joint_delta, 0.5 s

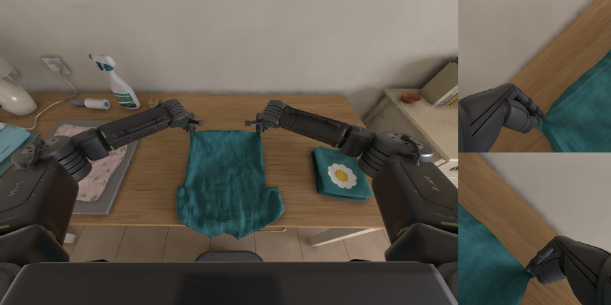R joints 68 33 -85 86 39 -62 64, 619 -128 878, 0 0 -100, 100 0 0, 0, tips 12 41 101, 18 39 104, 3 39 106, -11 38 102, -24 40 92. L joints 67 37 -82 87 41 -61 59, 619 156 878, -1 0 -100, -100 1 1, 0, tips 11 -34 104, 18 -42 105, 4 -38 105, -11 -39 102, -23 -40 91. Torso joints 743. Base. Head 0 54. Camera 128 0 1403, 58 0 -82, 0 -100 0

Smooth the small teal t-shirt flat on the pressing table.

R501501501503500496503500t506525484i498482490m501489493r500500500l500501500 L500499501501494499506500t507466479i497521489m501510494r500500500l500500500
